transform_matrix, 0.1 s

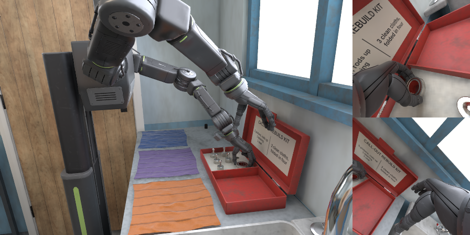R 485 -298 284, 0 0 -100, 100 0 0, 81, tips 13 -10 103, 18 89 104, 3 90 105, -11 90 102, -24 88 86. L 557 -63 35, 0 0 -100, -82 57 0, 41, tips 13 -9 105, 20 -63 105, 5 -63 105, -9 -35 47, -18 -34 43. Base. Camera 218 -917 514, 8 96 -28, 99 -10 -5
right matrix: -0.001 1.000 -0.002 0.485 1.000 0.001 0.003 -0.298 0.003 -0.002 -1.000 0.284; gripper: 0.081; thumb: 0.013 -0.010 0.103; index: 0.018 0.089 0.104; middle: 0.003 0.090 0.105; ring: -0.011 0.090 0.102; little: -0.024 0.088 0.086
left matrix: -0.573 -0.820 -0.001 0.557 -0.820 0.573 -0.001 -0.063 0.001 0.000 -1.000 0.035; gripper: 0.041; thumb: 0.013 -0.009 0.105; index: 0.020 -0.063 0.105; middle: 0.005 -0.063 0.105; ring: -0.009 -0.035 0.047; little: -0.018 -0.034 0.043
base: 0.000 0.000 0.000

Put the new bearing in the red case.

right matrix: -0.001 1.000 -0.001 0.485 1.000 0.001 0.002 -0.298 0.002 -0.001 -1.000 0.284
left matrix: -0.572 -0.820 0.000 0.558 -0.820 0.572 -0.001 -0.062 0.001 -0.001 -1.000 0.036; gripper: 0.026; thumb: 0.013 -0.022 0.103; index: 0.019 -0.057 0.104; middle: 0.005 -0.056 0.103; little: -0.018 -0.035 0.043
